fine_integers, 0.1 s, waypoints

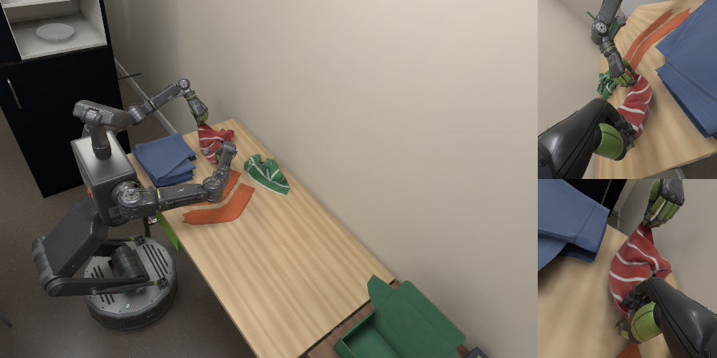R 575 29 835, 0 0 -100, 34 94 0, 29, tips 15 25 124, 21 69 126, 4 69 125, -13 70 121, -27 72 110. L 588 279 923, 18 -1 -98, -14 99 -4, 0, tips 16 -37 123, 21 -47 124, 4 -44 124, -12 -47 122, -27 -49 110. Base. Camera -173 -1160 2217, 48 51 -72, 81 -57 14
57535,2911,83536,5398,30924,-45,2918,1492,2451,12449,2134,6851,12554,403,6886,12517,-1256,7021,12123,-2732,7173,10961,58836,27903,92301,-2130,29571,-404,0,1594,-3665,12294,2080,-4666,12442,355,-4428,12437,-1240,-4712,12192,-2720,-4917,10958,0,0,0

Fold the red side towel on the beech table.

57510,2894,83130,5204,30966,-52,2988,1510,2452,12454,2032,7013,12544,404,6934,12538,-1253,7028,12120,-2727,7192,10962,58878,27879,92229,-2130,29576,-408,0,1684,-4903,11845,1975,-3778,12079,439,-4049,12182,-1238,-4735,12191,-2755,-4956,10956,63,-73,-1
